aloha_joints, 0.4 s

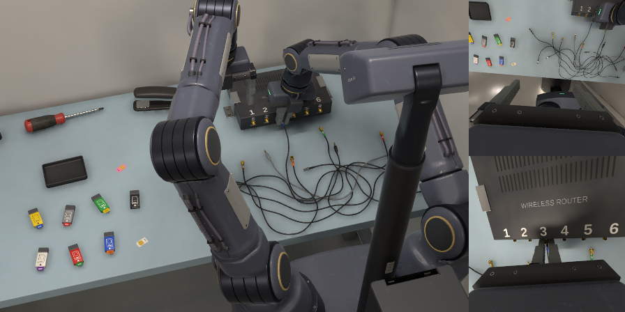R joints -18 61 -4 68 -12 49 23, 604 -18 36, 11 15 -98, 1 -99 -15, 7. L joints -23 8 -1 87 -18 93 22, 392 183 347, 0 0 -100, 0 -100 0, 110. Torso joints 535. Camera -687 410 1446, 64 -15 -75, -24 -97 -1
[-0.404, 0.133, -0.024, 1.524, -0.322, 1.618, 0.387, 1.00, -0.315, 1.063, -0.074, 1.190, -0.203, 0.847, 0.396, 0.07, 0.535]

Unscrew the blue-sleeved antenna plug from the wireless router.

[-0.404, 0.131, -0.024, 1.525, -0.322, 1.617, 0.387, 1.00, -0.520, 1.187, -0.252, 1.054, -0.339, 1.047, 0.567, 0.00, 0.535]
